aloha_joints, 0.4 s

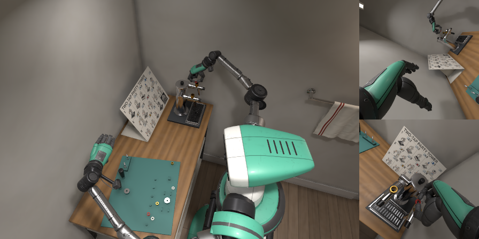R joints 73 94 -52 66 109 -77 -38, 410 -655 1059, -5 3 -100, 98 17 -4, 4, tips 18 33 107, 19 58 108, 6 45 64, -10 42 57, -22 41 52. L joints 89 30 -57 66 122 -60 -76, 642 30 1162, 42 -50 -76, 14 86 -49, 96, tips 15 12 123, 21 -106 124, 4 -106 125, -13 -107 122, -28 -104 102. Torso joints 249. Base. Camera 169 501 2084, 18 -62 -76, -95 -30 2
[1.550, 0.526, -0.997, 1.147, 2.124, -1.049, -1.322, 1.00, 0.015, 0.012, 0.123, 0.021, -0.106, 0.124, 0.004, -0.106, 0.125, -0.013, -0.107, 0.122, -0.028, -0.104, 0.102, 1.268, 1.648, -0.908, 1.146, 1.895, -1.344, -0.661, 0.04, 0.018, 0.033, 0.107, 0.019, 0.058, 0.108, 0.006, 0.045, 0.064, -0.010, 0.042, 0.057, -0.022, 0.041, 0.052, 0.249, 0.000, 0.000, 0.000]

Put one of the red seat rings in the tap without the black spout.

[1.550, 0.526, -0.997, 1.147, 2.124, -1.049, -1.322, 1.00, 0.015, 0.012, 0.123, 0.021, -0.106, 0.124, 0.004, -0.106, 0.125, -0.013, -0.107, 0.122, -0.028, -0.104, 0.102, 1.251, 1.584, -0.896, 0.987, 1.878, -1.348, -0.770, 0.00, 0.017, 0.037, 0.105, 0.019, 0.053, 0.106, 0.006, 0.044, 0.063, -0.010, 0.042, 0.057, -0.021, 0.041, 0.053, 0.250, 0.000, 0.000, 0.000]
